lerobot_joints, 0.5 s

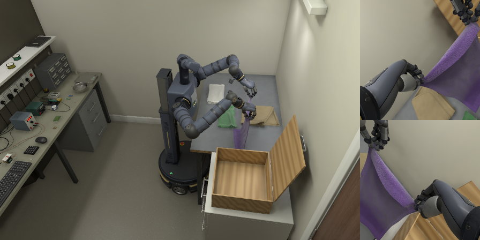R joints 117 60 -84 101 92 -73 19, 556 -251 341, 17 1 -98, 89 42 16, 1, tips 16 34 124, 21 49 125, 2 50 125, -12 47 122, -28 49 109. L joints 113 20 -78 99 71 -89 63, 535 -14 332, 17 1 -98, -95 26 -16, 0, tips 16 -51 123, 22 -66 125, 3 -65 124, -13 -61 122, -27 -63 109. Torso joints 591. Base. Camera 547 -1622 1517, -24 70 -67, 96 27 -7
{"right_j1.pos": 116.9, "right_j2.pos": 59.7, "right_j3.pos": -83.7, "right_j4.pos": 101.0, "right_j5.pos": 91.7, "right_j6.pos": -73.0, "right_j7.pos": 18.9, "right_grip.pos": 1, "right_thumb_x.pos": 15.8, "right_thumb_y.pos": 33.7, "right_thumb_z.pos": 123.8, "right_index_x.pos": 21.5, "right_index_y.pos": 49.4, "right_index_z.pos": 125.4, "right_middle_x.pos": 1.7, "right_middle_y.pos": 49.6, "right_middle_z.pos": 125.2, "right_ring_x.pos": -12.3, "right_ring_y.pos": 46.8, "right_ring_z.pos": 121.6, "right_little_x.pos": -27.6, "right_little_y.pos": 49.0, "right_little_z.pos": 109.4, "left_j1.pos": 112.6, "left_j2.pos": 19.8, "left_j3.pos": -77.5, "left_j4.pos": 98.9, "left_j5.pos": 71.0, "left_j6.pos": -88.9, "left_j7.pos": 62.8, "left_grip.pos": 0, "left_thumb_x.pos": 16.1, "left_thumb_y.pos": -51.4, "left_thumb_z.pos": 122.7, "left_index_x.pos": 22.4, "left_index_y.pos": -65.7, "left_index_z.pos": 125.5, "left_middle_x.pos": 3.4, "left_middle_y.pos": -65.2, "left_middle_z.pos": 123.8, "left_ring_x.pos": -13.0, "left_ring_y.pos": -61.2, "left_ring_z.pos": 121.8, "left_little_x.pos": -27.2, "left_little_y.pos": -63.3, "left_little_z.pos": 109.2, "t1.pos": 591.0, "forward.pos": 0.0, "left.pos": 0.0, "turn_left.pos": 0.0}

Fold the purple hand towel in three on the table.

{"right_j1.pos": 110.6, "right_j2.pos": 54.0, "right_j3.pos": -85.3, "right_j4.pos": 91.9, "right_j5.pos": 89.9, "right_j6.pos": -68.9, "right_j7.pos": 14.9, "right_grip.pos": 0, "right_thumb_x.pos": 19.7, "right_thumb_y.pos": 71.7, "right_thumb_z.pos": 104.6, "right_index_x.pos": 18.0, "right_index_y.pos": 26.0, "right_index_z.pos": 113.0, "right_middle_x.pos": 4.6, "right_middle_y.pos": 39.1, "right_middle_z.pos": 119.7, "right_ring_x.pos": -12.3, "right_ring_y.pos": 47.2, "right_ring_z.pos": 121.7, "right_little_x.pos": -27.7, "right_little_y.pos": 49.2, "right_little_z.pos": 109.4, "left_j1.pos": 106.7, "left_j2.pos": 19.1, "left_j3.pos": -79.8, "left_j4.pos": 91.0, "left_j5.pos": 68.2, "left_j6.pos": -83.3, "left_j7.pos": 56.7, "left_grip.pos": 0, "left_thumb_x.pos": 20.3, "left_thumb_y.pos": -83.0, "left_thumb_z.pos": 102.8, "left_index_x.pos": 19.9, "left_index_y.pos": -43.5, "left_index_z.pos": 117.0, "left_middle_x.pos": 4.8, "left_middle_y.pos": -58.8, "left_middle_z.pos": 121.2, "left_ring_x.pos": -13.0, "left_ring_y.pos": -61.3, "left_ring_z.pos": 121.8, "left_little_x.pos": -27.7, "left_little_y.pos": -63.0, "left_little_z.pos": 109.2, "t1.pos": 591.2, "forward.pos": 0.0, "left.pos": 0.0, "turn_left.pos": 0.0}
